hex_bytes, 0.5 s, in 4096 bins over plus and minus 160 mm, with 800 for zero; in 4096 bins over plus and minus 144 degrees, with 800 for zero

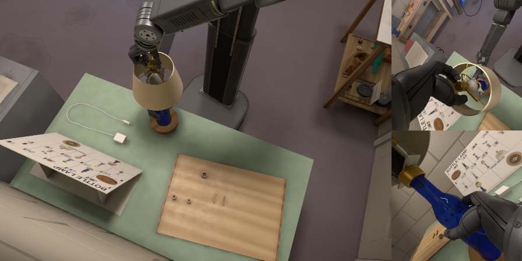R -108 996 503, 68 3 -73, -73 0 -68, 48, tips 13 6 104, 18 67 105, 4 67 105, -11 69 102, -24 71 92. L -117 699 512, 26 95 -19, 78 -32 -54, 37, tips 13 -15 105, 20 -64 105, 5 -64 105, -8 -34 55, -18 -33 50. Base. Camera 1126, 2 92 39, 100 -2 0

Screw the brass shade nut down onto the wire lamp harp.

8027FD7F68008008009728008008008008008008008008008008008008008008007FB7F680080483C75088E800800800800800800800800800800800800800800800800800800
